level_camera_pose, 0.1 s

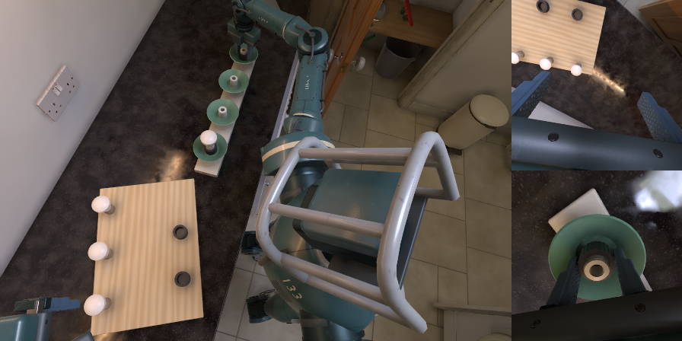R 10 823 833, 2 100 2, 84 -1 -55, 41. L -211 428 -80, 0 100 0, 13 0 -99, 110. Base. Camera 903, 6 92 39, 100 -7 0
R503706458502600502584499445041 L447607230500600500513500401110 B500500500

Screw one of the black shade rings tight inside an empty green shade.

R502706458501600502550501413036
